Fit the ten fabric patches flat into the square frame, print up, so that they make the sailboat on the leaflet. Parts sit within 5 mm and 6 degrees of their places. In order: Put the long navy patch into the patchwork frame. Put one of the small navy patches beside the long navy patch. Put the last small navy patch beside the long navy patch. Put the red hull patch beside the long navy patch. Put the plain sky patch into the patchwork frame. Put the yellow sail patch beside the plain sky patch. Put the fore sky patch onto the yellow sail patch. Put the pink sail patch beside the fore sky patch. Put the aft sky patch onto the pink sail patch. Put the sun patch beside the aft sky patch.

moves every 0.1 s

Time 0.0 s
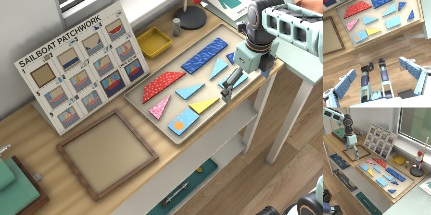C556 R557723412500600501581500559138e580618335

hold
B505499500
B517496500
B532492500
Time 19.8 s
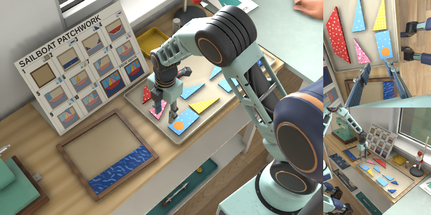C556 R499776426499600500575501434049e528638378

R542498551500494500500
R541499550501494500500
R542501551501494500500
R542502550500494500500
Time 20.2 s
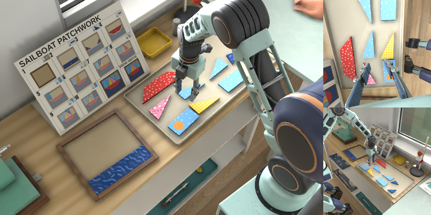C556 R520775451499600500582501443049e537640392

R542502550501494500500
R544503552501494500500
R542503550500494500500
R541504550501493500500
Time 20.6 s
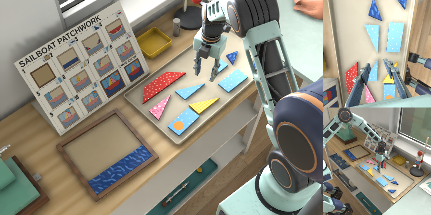C556 R539776473499600500587501451049e547648406

R542505551501493500500
R543506551501494500500
R542506550501494500500
R535506542501495500500
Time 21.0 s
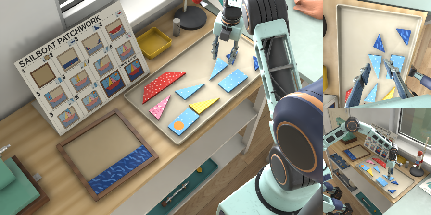C556 R558779494499600500591501460049e557660419

R528505534501496500500
R518503523
R512501515
R506501508
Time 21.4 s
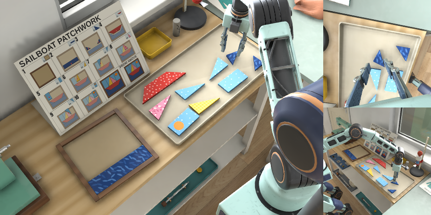C556 R565780503499600500592501462049e563669425

R503501504
hold
hold
hold
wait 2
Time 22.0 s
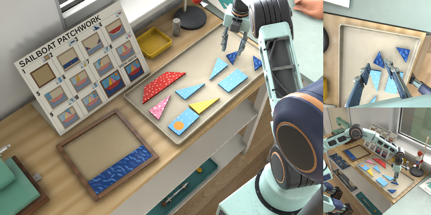C556 R566780504499600500592501462049e564670426

R501510499500498500500
R501518499500497500500
R501518499
R500509500501499500483
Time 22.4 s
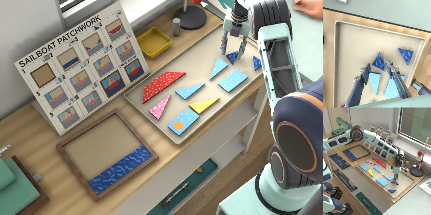C556 R566786503499600500593501464049e564673427

R500503500
R500501500
hold
R500500500
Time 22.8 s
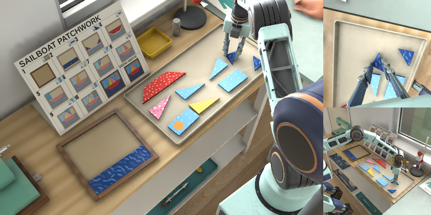C556 R566786503499600501594501465032e564673427

R500494500
R499488499
R493488493500497500500
R485493485500494500500
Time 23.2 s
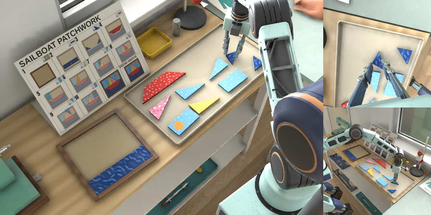C556 R565783502499600501594501466032e563670425

R474494475500490500500
R466493466500486499500
R458493458500482499500
R453494453499480500500
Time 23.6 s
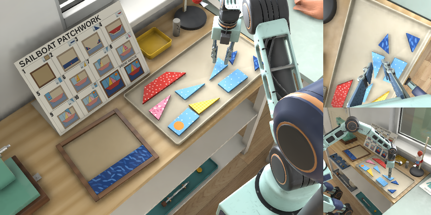C556 R553781491499600502598501482032e557658417

R452495452499480500500
R451495451499480500500
R450495450499479500500
R451496451499479500500
